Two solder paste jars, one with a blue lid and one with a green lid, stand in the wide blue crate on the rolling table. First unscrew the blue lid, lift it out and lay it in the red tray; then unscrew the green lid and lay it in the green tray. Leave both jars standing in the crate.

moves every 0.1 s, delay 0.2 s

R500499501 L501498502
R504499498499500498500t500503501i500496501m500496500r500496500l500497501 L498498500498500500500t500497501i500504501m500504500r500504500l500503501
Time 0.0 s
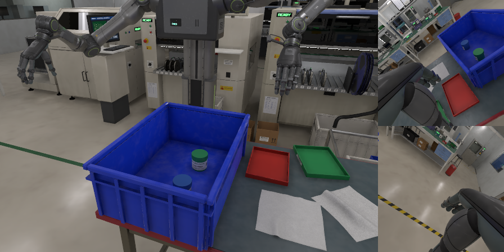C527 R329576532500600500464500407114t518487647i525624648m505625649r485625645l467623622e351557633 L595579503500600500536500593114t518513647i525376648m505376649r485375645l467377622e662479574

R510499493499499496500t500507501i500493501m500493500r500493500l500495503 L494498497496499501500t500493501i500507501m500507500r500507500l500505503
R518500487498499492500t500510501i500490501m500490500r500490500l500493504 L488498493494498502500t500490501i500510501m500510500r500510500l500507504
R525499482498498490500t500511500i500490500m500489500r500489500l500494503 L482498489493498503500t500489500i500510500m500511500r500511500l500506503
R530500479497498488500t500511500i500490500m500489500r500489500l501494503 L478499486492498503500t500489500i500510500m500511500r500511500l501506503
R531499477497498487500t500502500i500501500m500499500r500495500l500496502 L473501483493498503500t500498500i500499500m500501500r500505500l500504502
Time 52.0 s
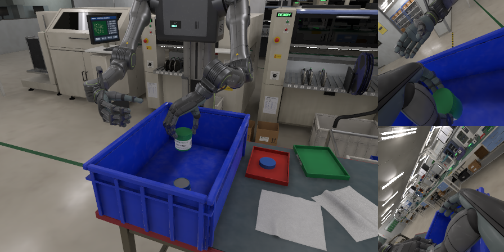C527 R451579447597506477477505403081t518506648i525605649m505605649r485605645l468605630e417562569 L491601451500600502600500508056t518482648i525408649m504407649r485415645l468413630e553565522

R516499500 L467441486501503501500
R523499498 L468443486501503500500
R529499496 L470447487501503500500
R532499496 L473453488501503501500
R532499496 L479463491
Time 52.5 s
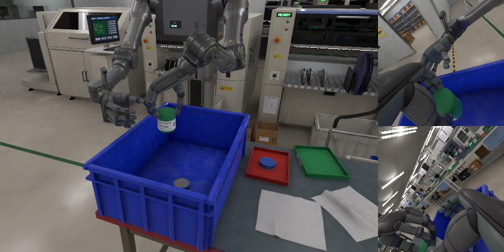C527 R458579445597506477477505403081t518506648i525605649m505605649r485605645l468605630e422561567 L477578444499600504600501504056t518482648i525408649m504407649r485415645l468413630e541546511

R529499497 L485472495
R524499499 L492482499
R518498501
R510497502
hold
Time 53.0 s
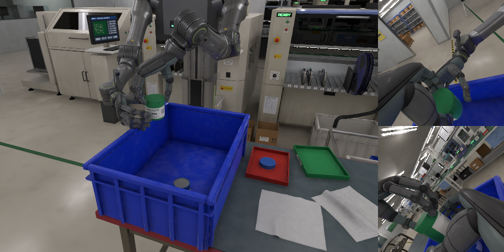C527 R469580442597506477477504403081t518506648i525605649m505605649r485605645l468605630e428558564 L471568441498600505600502502056t518482648i525408649m504407649r485415645l468413630e535536507

hold
R500497505
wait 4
R500496507 L500496503t502459489m501516496
R499496507 L500496504
R499496507
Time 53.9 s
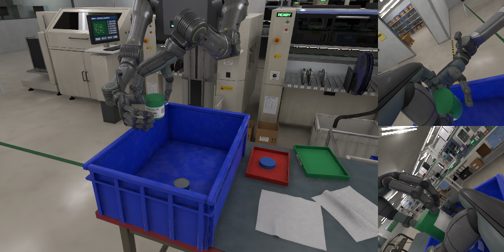C527 R470580442597506477477505403081t518506648i525605649m505605649r485605645l468605630e429557563 L471568441498600505600502502056t518482648i525408649m504407649r485415645l468413630e536536507

hold
hold
hold
Rt500503500i500498500m500498500r500498500l499500500
Rt500505500i500496500m500495500r500495500l499498500
Rt500505500i500496500l500498500
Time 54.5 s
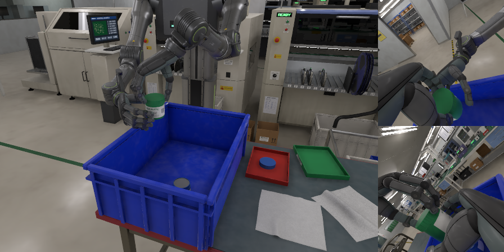C527 R470580443597506477477505403081t518507648i525604649m505605649r485605645l468605630e429559564 L471568441498600505600502502056t518482648i525408649m504407649r485415645l468413630e536537507

Rt500505500i500495500m500495500r500495500l500500499
Rt500505500i500495500m500495500r500495500l499503498
Ri500495500m500495500r500495500l499504498
Rt500504500i500501500m500495500r500495500l499509498
Rt500504500i500501500m500500499r500495500
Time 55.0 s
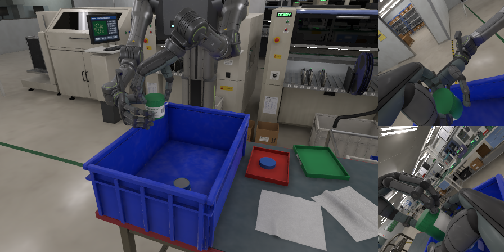C527 R470580443597506477477505403066t518514648i525598649m505598650r485597645l468598632e429559564 L471568441498600505600502502056t518482648i525408649m504407649r485415645l468413630e536537507

Rt500504500r500495500
Rt500504500r500495500
Rt500504500r500495500
Rt500504500r500495500
Rr500495500
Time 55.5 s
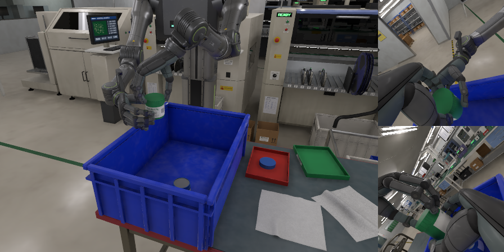C527 R470580443597506477477505403062t518520648i525599649m505599649r485590645l468605630e429559564 L471568441498600505600502502056t518482648i525408649m504407649r485415645l468413630e536536507

Rt500501500i500499500r500503500
Rt501516497i500491499m500495499r500507500
Rt502531492i500483498m500491499l499500500
Rt503539488i500478497m500488498 L500497502500499499500
Rm500488498 L500497503500494499500
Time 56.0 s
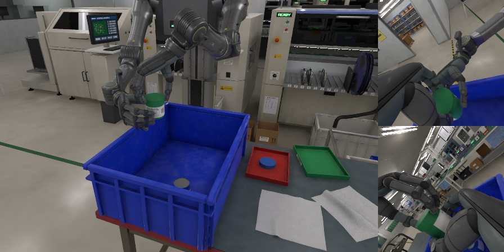C527 R470580443597506477477504403057t518523648i525598649m505598649r485592645l468605630e429559564 L471568441498600505600502502056t518482648i525408649m504407649r485415645l468413630e536536507

Rt504538488i499476496m500485497r500499500 L500497503500489499500
L500497503500482499500
L500497502500476499500t505459489r501505499
L500497502500469498500
L500497502500463498500t511460489m500519495r501507498
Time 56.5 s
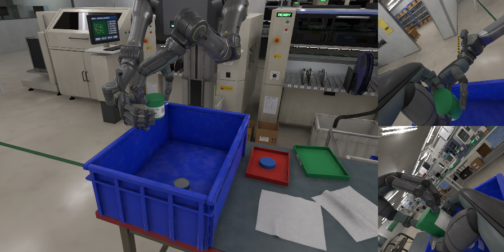C527 R471580443597506478477505403055t518526647i525599649m504599649r485592645l467603631e429558564 L471568441498600505598501520056t512481648i526408649m505406650r485414645l468413630e537542510

Rt503535489i500475496m501484497 L500497501500456497500
L500498500500450497500t514460489
L500498500501445497500
L500498501501443497500t511459489i497524495r500504499
L499498502501442496500t504459488i498526494m500517495r500498500
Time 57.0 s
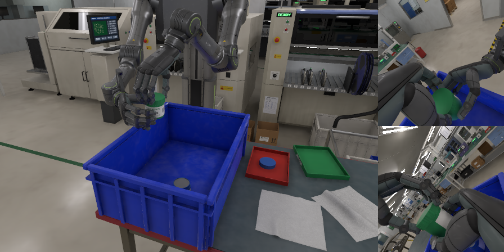C527 R471580443597506478478505403054t518526647i525598649m505598649r485592645l467603631e429558564 L471568441498600505569498573056t520481648i526407649m505407650r485418644l468413630e534553517

L499497502501442496500
L499497502501442496500t500460488r500497501
L499497502501443496500t499460489r500504500
L500498502501445495500
L500497502501448495500t499460489r500502499
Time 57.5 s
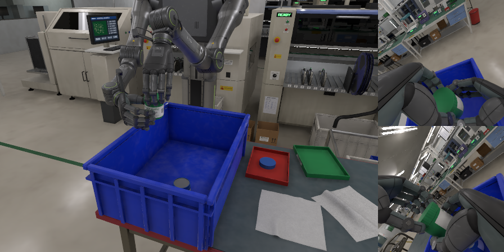C527 R470580443597506477477504403054t517525647i525597649m505598649r485592645l467603631e429559564 L471568441496600505492494600056t523481648i525407649m504407649r485416645l468413630e518554523

L500497502501453495500m502516496r500497500
L501497502500458496500
L501497502500464497500t499460489r501500500
L502497502500470497500t499460489r501504499
L502497502500477498500
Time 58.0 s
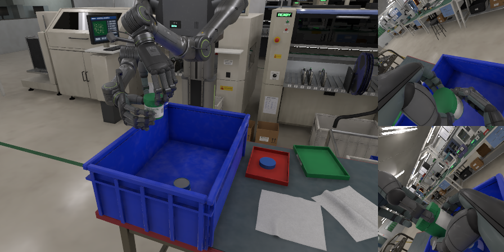C527 R470580443597506477477504403054t517525647i525597649m505598649r485592645l467603631e429559564 L470568440497600505431495572056t521481648i525407649m505407650r485416644l468413630e506539522

Rt506537488 L502497502500483498500
L502497502500490499500r500502500
hold
hold
Lm500517495r500501500
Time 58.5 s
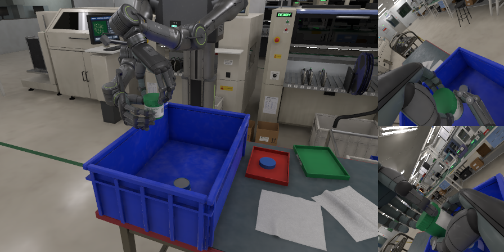C527 R470580443597506477477504403054t517525647i525597649m505598649r485592645l467604631e429559564 L470568440498600504416496554056t520482648i525408649m505407650r485417644l468413630e502530520

hold
L501497503500500500500
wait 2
Rt507537488i498477496
Lt499459489r500500499
L501499503t499479496i499513498m501509498r500500499
Lt501500500i500501500m500501500r500500501
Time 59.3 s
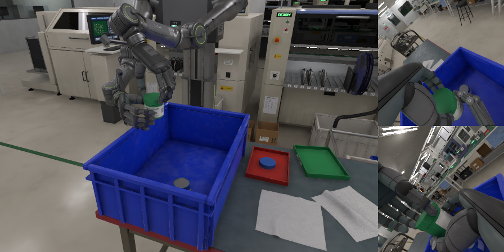C527 R470580443597506477477504403054t518525647i525597649m505598649r485592645l467604631e429559564 L470568440498600505415496553056t520481648i525408649m505407650r485417644l468413630e502529520

Lt500501500i500499500m500499500r500500501l500499500
Lr500499501
Lt499499500i500499500m500499500r500498500l500498500
Lt499499500i500499500m500499500l500498500
Lt499503500i500495500m500495500r500495500l500494500
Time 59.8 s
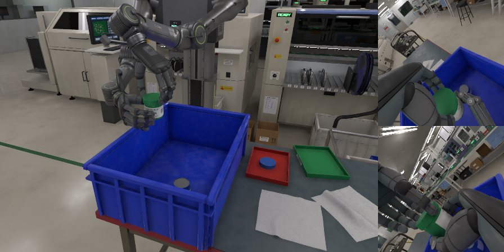C527 R470580443597506477477504403054t519525647i524597649m505597649r485592645l467604631e429559564 L470568440498600504415496553061t520485648i526406649m505406650r485416645l468412630e502529520

Lt498507500i499491500m500492500r500488500l500488500
Lt497510499i499489499m500490499r500485500l501488500
Lt498506499i499494499m500494499r500486500
Lt499501500i500499500m500499500
Lt500498500i500503500m500502500l499497500
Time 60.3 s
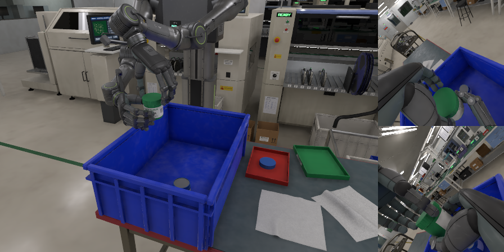C527 R470580443597506477477505403054t519525647i524597649m504597649r485592645l467604631e429559564 L470568440498600505416496553081t518494648i525395649m505396649r485400645l468398630e502530520

Rt504537489 L501499502500505500500
L501499502500512501500
L502499503499522501500t500499500
L502499503499532502500
L501499503499540502500
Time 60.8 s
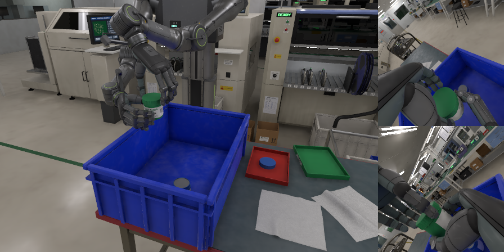C527 R470580443597506477477505403054t519525648i524597649m504597649r485592645l467604631e429559564 L470568440498600505422495563076t518492648i525398649m505398649r485397645l467395630e504534521

L501499503499548502500
R501496504t503537488i501477497 L501499503498553502500
L501499504498556503500
L501498504498557503500
L501498503499557503500
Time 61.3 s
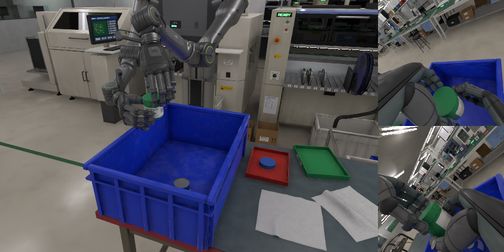C527 R470580443597506477477505403054t518525648i525597649m505597649r485592645l467604631e429559564 L471568441499600505480495598076t518491648i525398649m505398649r485397645l467395630e515552524

L501498503499557504500
L501498503499557504500
L501498503499557504500
L501497503500556504500
L501497503500555504500
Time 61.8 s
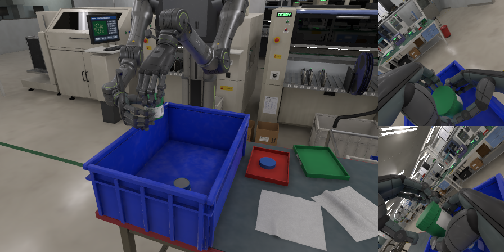C527 R470580443597506477477505403054t518525648i525597649m505598649r485592645l467604631e429559564 L471568441500600504560497580076t518491648i525398649m505398649r485397645l467395630e531555519

L501497502500553504500
L501497502500549505500
L501496502500541504500
L501496503500530503500
L500497503500518502500
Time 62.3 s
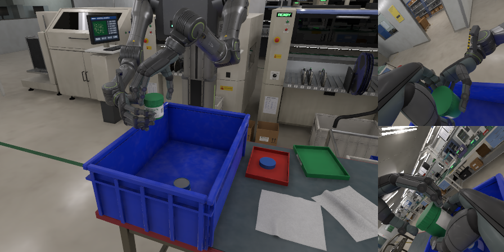C527 R470580443597506477477505403054t518525648i525597649m505598649r485592645l467604631e429559564 L471568441499600504598500518076t518491648i525398649m505398649r485397645l467395630e537542510

hold
hold
hold
hold
Lt500497500i500503500m500502500r500502500l500501500
Lt500494500i500506500m500505500r500505500l500504500
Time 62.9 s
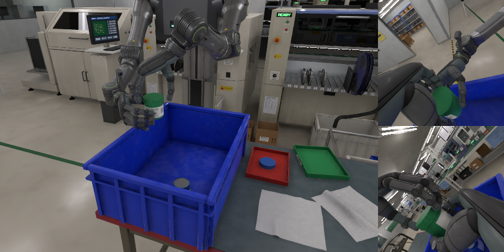C527 R470580443597506477477505403054t518525648i525597649m505598649r485592645l467604631e429559564 L472568441498600504600502502076t518491648i525398649m505398649r485397645l467395630e536537508

Li500506500m500505500l500504500
Lt500495500i500506500m500505500r500505500l500504500
Lt500496500i500500501m500499500r500505500l500504500
L500498503t500496500i500499500m500499500r500505500l500504500
Lt500496500r500505500l500503500
Rt506537488 Lt500496500r500505500l500503500
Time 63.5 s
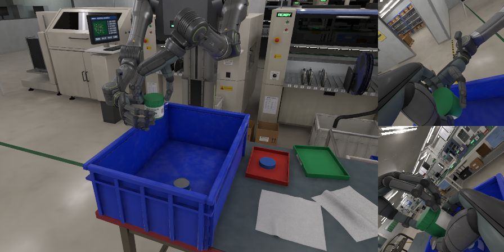C527 R471580443597506477477505403054t517525648i525597649m505598649r485592645l467604631e429559564 L471568441498600504600502502064t518484648i525402649m505401649r485404645l467402630e536537508

Lt500496500r500505500l500503500
Lr500505500l500503500
Lt500493499i500505500m500503499r500497500l500499500
Lt501478496i500513499m500507499
Lt503464491i499521498m500512498
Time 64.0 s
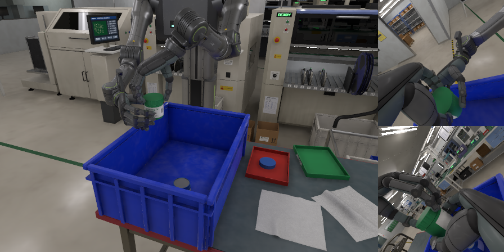C527 R470580443597506477477505403054t518525648i525597649m505597649r485592645l467604631e429559564 L471568441498600504600502502061t518480648i525401649m505400649r485411645l467406630e536537508

Lt503462489i499522497m500513498
L499498503500499500500t504462488i499524496m500515497r500501500l500501500
L499498502500494500500i499525496r500502500l500502500
L499498502500487499500m501516497
L499498502500478499500
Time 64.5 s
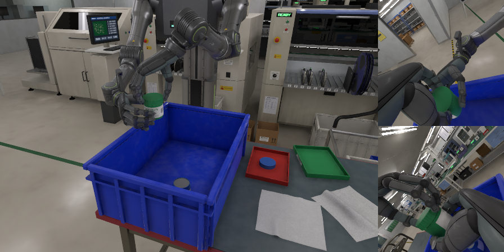C527 R470580443597506477477505403054t518525648i525597649m505597649r485592645l467604631e429559564 L472568441498600504600502504057t518476647i525402649m504401649r485408645l467405630e536537508

L499498503501469499500
L499498503501460498500
L498499502501453498500
L498499502500449497500
L498498501500446497500
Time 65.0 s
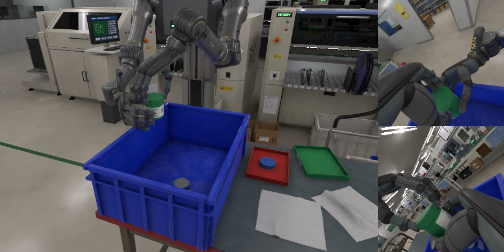C527 R470580443597506477477505403054t519526648i525597649m505598649r485592645l467604631e429559564 L471568441499600505588499548057t519476647i525402649m505401649r485409645l467406630e537548513

L498498501500444497500
L499498501500444497500t502462488
L499498500500444497500
L500498500500444496500
L500498500500444496500
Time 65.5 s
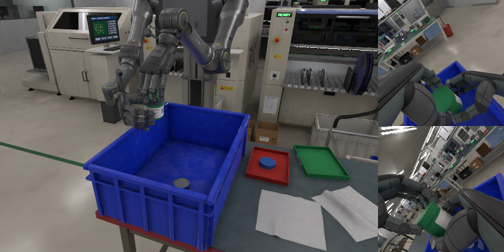C527 R471580443597506477477505403054t518526648i525598649m505598649r485592645l467604631e429558564 L471568441497600506527495596057t519476648i525403649m505401649r485409645l467406630e525556521

L500499500500444496500
L501498500500445495500
L501498500500447495500
L502496500500453495500
L503495501500460496500
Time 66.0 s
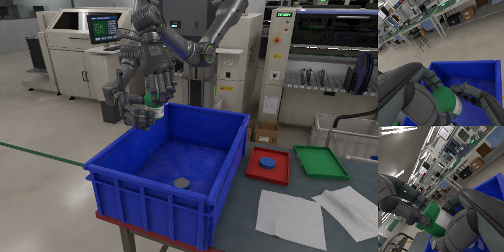C527 R471580443597506477477505403054t518526647i525598649m505598649r485592645l467604631e429558564 L470568441497600505449494586057t519477648i525403649m505402649r485409645l467406630e509545523

L504493501500469497500
L503492502500477498500
L503493502t501462488m501515497
L502495503500494499500
hold
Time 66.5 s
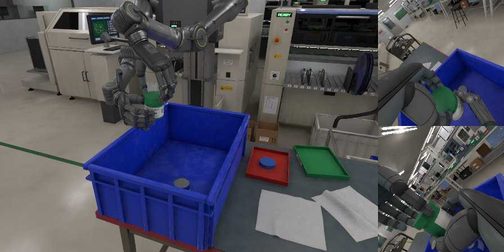C527 R470580443597506477477505403054t518526648i525598649m505598649r485592645l467604631e429559564 L471566440498600504417496555057t519477648i525403649m505402649r485409645l467406630e502530519

hold
hold
L501495502
L502491502
L504485500500501500500
L508481496500502501500
